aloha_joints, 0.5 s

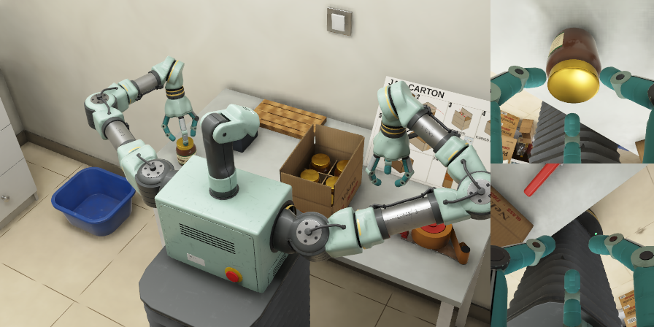R joints 122 62 -85 124 -110 138 -4, 330 -292 301, 0 0 -100, -94 -34 0, 40, tips 0 -28 146, 24 14 147, -24 14 147. L joints 96 66 -97 84 -115 116 -36, 454 443 101, -17 -15 -97, 95 -27 -13, 60, tips 0 39 146, 33 -19 145, -32 -19 145. Torso joints 302. Base. Camera -826 -604 1380, 64 41 -65, 48 -87 -7
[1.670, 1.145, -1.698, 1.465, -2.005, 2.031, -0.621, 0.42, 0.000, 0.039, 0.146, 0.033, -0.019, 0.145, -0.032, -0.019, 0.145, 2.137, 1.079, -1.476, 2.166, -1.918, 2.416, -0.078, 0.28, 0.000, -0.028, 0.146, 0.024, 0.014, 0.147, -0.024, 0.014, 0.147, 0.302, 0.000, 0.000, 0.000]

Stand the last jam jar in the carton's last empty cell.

[1.609, 1.144, -1.686, 1.462, -1.988, 1.963, -0.595, 0.28, 0.000, 0.032, 0.145, 0.023, -0.014, 0.144, -0.022, -0.013, 0.144, 2.136, 1.077, -1.477, 2.163, -1.920, 2.415, -0.079, 0.28, 0.000, -0.028, 0.147, 0.024, 0.014, 0.147, -0.024, 0.014, 0.147, 0.302, 0.000, 0.000, 0.000]
